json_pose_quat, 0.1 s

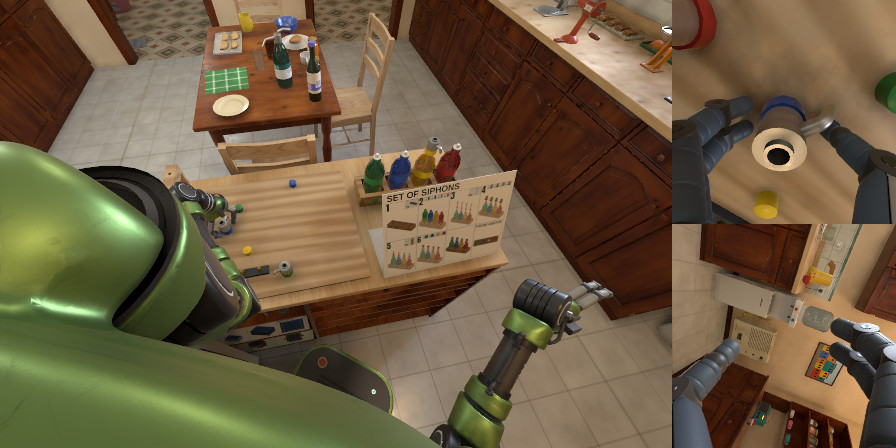R 514 -436 200, 64 -73 -24, 42 7 90, 80, tips 0 -49 146, 12 48 147, -12 48 147. L 352 612 29, -6 2 -100, 98 -21 -6, 54, tips 0 36 146, 12 -35 147, -12 -35 146. Base. Camera 94 33 835, 47 24 -85, 45 -89 0
{"right": {"position": [0.514, -0.436, 0.200], "rotation": [0.606, 0.673, 0.410, 0.108], "gripper": 0.080, "thumb": [0.000, -0.049, 0.146], "index": [0.012, 0.048, 0.147], "middle": [-0.012, 0.048, 0.147]}, "left": {"position": [0.352, 0.612, 0.029], "rotation": [0.027, -0.777, -0.628, 0.015], "gripper": 0.054, "thumb": [0.000, 0.036, 0.146], "index": [0.012, -0.035, 0.147], "middle": [-0.012, -0.035, 0.146]}, "base": [0.000, 0.000, 0.000]}

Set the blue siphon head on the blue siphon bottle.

{"right": {"rotation": [0.606, 0.673, 0.409, 0.109], "thumb": [0.000, -0.048, 0.146], "index": [0.012, 0.049, 0.147], "middle": [-0.012, 0.049, 0.147]}, "left": {"rotation": [0.022, -0.775, -0.632, 0.020], "index": [0.012, -0.035, 0.146], "middle": [-0.012, -0.034, 0.146]}}
